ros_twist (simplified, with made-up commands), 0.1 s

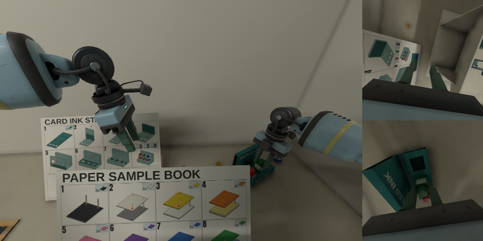R 564 -352 75, -8 16 -98, -90 -44 0, 29. L 500 117 256, 0 -21 -98, -100 1 -1, 38. Base. Head -3 30. Camera 192 -5 503, 86 -4 -51, -5 -100 0

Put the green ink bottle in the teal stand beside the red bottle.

right_twist: {linear: {x: -0.001, y: 0.000, z: -0.026}, angular: {x: 0.00, y: 0.00, z: 0.00}}
right_gripper: {position: 0.023}
left_twist: {linear: {x: 0.000, y: 0.000, z: 0.000}, angular: {x: 0.00, y: 0.00, z: 0.00}}
left_gripper: {position: 0.038}
cmd_vel: {linear: {x: 0.000, y: 0.000}, angular: {z: 0.00}}
head: {pan: 0.00, tilt: 0.00}
